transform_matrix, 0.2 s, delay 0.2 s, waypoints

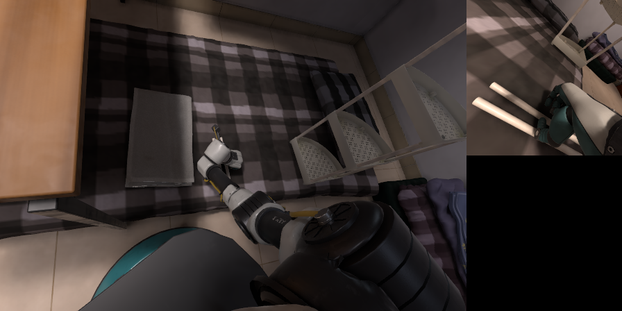R 342 -477 138, -1 1 -100, -45 -89 0, 14, tips 17 26 106, 17 68 108, 6 43 74, -10 40 66, -22 39 60. Base. Head -43 47. Camera 279 -58 1012, 7 -47 -88, -59 -73 34
matrix: 0.895 -0.447 -0.005 0.342 -0.446 -0.895 0.005 -0.477 -0.007 -0.003 -1.000 0.138; gripper: 0.014; thumb: 0.017 0.026 0.106; index: 0.017 0.068 0.108; middle: 0.006 0.043 0.074; ring: -0.010 0.040 0.066; little: -0.022 0.039 0.060
base: 0.000 0.000 0.000
head: -0.751 0.813

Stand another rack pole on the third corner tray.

matrix: 0.896 -0.444 -0.005 0.342 -0.444 -0.896 0.004 -0.477 -0.006 -0.001 -1.000 0.114; gripper: 0.015; little: -0.021 0.039 0.060
base: 0.000 0.000 0.001
